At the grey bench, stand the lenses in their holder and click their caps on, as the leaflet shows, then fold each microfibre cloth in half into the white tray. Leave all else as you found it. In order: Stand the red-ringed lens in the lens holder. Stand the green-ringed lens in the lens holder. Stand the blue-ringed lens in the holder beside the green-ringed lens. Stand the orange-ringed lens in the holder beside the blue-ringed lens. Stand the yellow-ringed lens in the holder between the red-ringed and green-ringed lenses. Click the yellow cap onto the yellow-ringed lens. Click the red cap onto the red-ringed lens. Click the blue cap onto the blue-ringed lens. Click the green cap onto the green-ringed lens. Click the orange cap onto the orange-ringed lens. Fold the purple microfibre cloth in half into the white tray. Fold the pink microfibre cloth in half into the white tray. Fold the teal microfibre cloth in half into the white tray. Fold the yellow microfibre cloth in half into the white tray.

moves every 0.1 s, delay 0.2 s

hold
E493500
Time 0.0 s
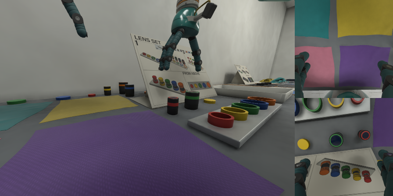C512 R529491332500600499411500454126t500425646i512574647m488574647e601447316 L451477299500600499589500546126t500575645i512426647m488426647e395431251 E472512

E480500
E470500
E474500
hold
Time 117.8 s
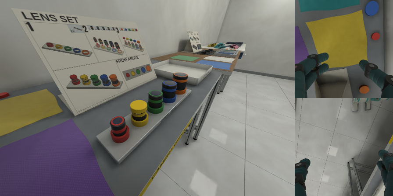C532 R599486271500600500406500534126t500425646i512574647m488574647e633453210 L385501311501600499436501577059t500539646i512463647m488463647e365445239 E520532

L484511511500482501500e500500507
L485511511500482501500e500501508
L485510510500482500500
L486511510500482500500
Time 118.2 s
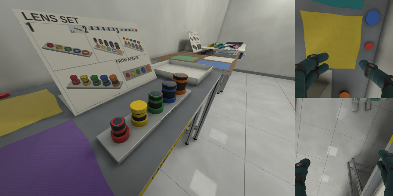C532 R599486271500600500406500534126t500425646i512574647m488574647e633454210 L379506315500600500419500559059t500539646i512463647m488463647e365445241 E520532

L487511510500481500500
L488511510500481500500
L488512510500482500500
L489512510500482500500
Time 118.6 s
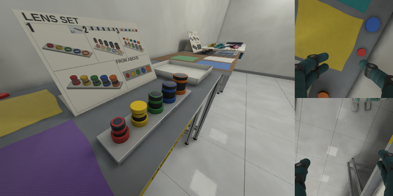C532 R599487271500600500406500534126t500425646i512574647m488574647e633454210 L372511320501600499405501530059t500539646i512463647m488463647e366444246 E520532

L489512509500482500500
L490512509501482501500
L490512509501482501500e502502510
L491512509500482500500
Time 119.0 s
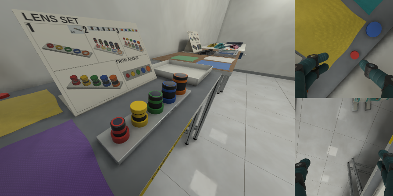C532 R599487271500600500406500534126t500425646i512574647m488574647e633454210 L367517324500600500400500503059t500539646i512463647m488463647e367442251 E520532

L492511508500482500500
L493511507500482500500
L493510506500483500500
L495508505500486500500
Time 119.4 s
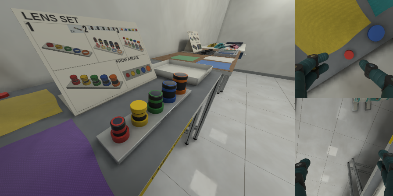C532 R599486271500600500406500534126t500425646i512574647m488574647e633453210 L363522328500600499403500475059t500539646i512463647m488463647e368442256 E520532

L496507504500489500500
L495510504
L494513505
L495515505500500500500
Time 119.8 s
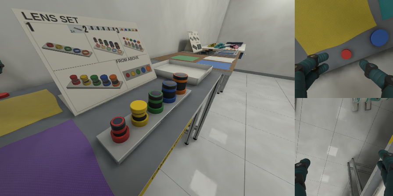C532 R599486271500600500406500534126t500425646i512574647m488574647e633453210 L361525329500600499408500460059t500539646i512463647m488463647e369442259 E520532

L496515504
L498516502
L499515501
L500509501
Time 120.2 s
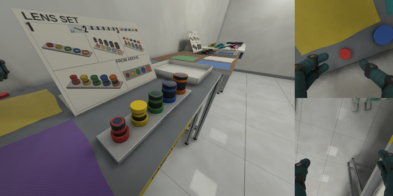C532 R599486271500600500406500534126t500425646i512574647m488574647e633453210 L359533331500600499409500460059t500539646i512463647m488463647e371442265 E520532

L500503500
hold
hold
L500506500
L500511500
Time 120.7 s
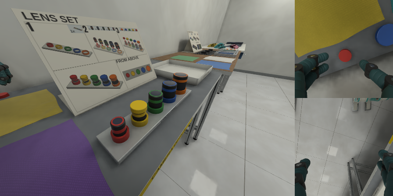C532 R599486271500600500406500534126t500425646i512574647m488574647e633453210 L359535331500600499408500460059t500539646i512463647m488463647e372443266 E520532

L500508501
hold
hold
hold
